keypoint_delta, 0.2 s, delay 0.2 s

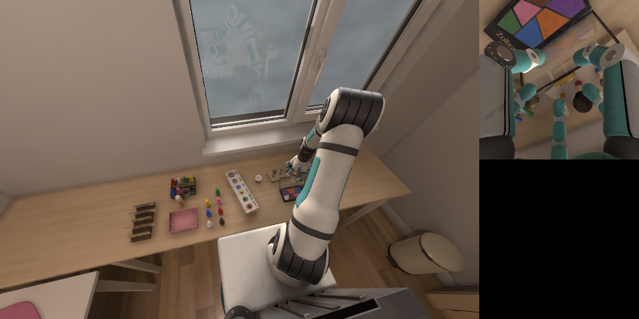R 329 787 530, 0 100 0, -19 0 98, 64, tips 0 -40 147, 38 -12 146, 24 32 147, -24 32 147, -38 -12 147. Base. Camera 908, 0 77 63, 100 0 0

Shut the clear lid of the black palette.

R502544493500500495499500504t500500500i500500500m500500500r500500500l500500500
